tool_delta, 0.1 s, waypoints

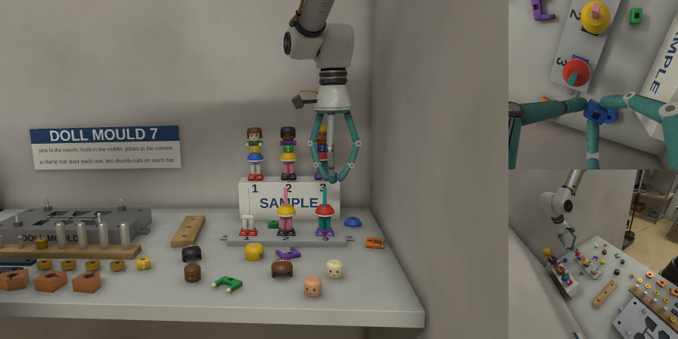R 169 210 925, 0 100 0, 28 0 96, 18, tips 0 -14 199, 14 7 199, -14 7 199. Base. Camera 344, -1 20 98, 100 3 0

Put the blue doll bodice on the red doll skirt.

R506487486500501553485t500502499i496498499m504498499 B500500500
